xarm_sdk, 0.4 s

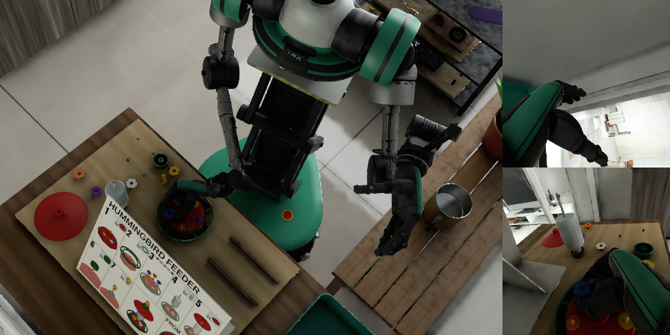R 497 -129 70, 73 -18 -66, -23 -97 1, 15, tips 15 25 124, 15 66 125, 7 45 64, -10 43 57, -22 41 52. L 530 323 673, 83 -55 10, -55 -78 31, 96, tips 15 12 123, 21 -106 124, 4 -106 125, -13 -107 122, -28 -104 102. Base. Camera 1011 224 1628, -43 -13 -89, -47 88 10
right.set_servo_cartesian([496.8, -129.2, 70.3, 179.2, -49.0, -12.7])
right.set_gripper_position(137)
right.move_thumb(14.6, 25.1, 124.1)
right.move_index(14.8, 66.1, 125.4)
right.move_middle(6.8, 45.0, 63.5)
right.move_ring(-10.2, 43.1, 56.7)
right.move_little(-22.2, 41.3, 51.6)
left.set_servo_cartesian([529.6, 322.7, 673.2, 71.2, -71.1, 74.5])
left.set_gripper_position(850)
left.move_thumb(15.0, 12.0, 123.1)
left.move_index(21.1, -105.6, 124.2)
left.move_middle(4.0, -106.2, 125.3)
left.move_ring(-12.6, -106.9, 121.5)
left.move_little(-28.1, -104.4, 102.2)
base.move(0.0, 0.0, 0.0)

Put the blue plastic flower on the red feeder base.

right.set_servo_cartesian([497.1, -129.0, 70.3, 179.2, -49.0, -12.7])
right.set_gripper_position(181)
right.move_thumb(14.6, 21.6, 124.4)
right.move_index(14.7, 69.8, 125.8)
right.move_middle(6.8, 45.1, 63.8)
right.move_ring(-10.6, 42.7, 56.0)
right.move_little(-21.9, 41.2, 51.7)
left.set_servo_cartesian([529.7, 322.3, 673.2, 71.2, -71.1, 74.5])
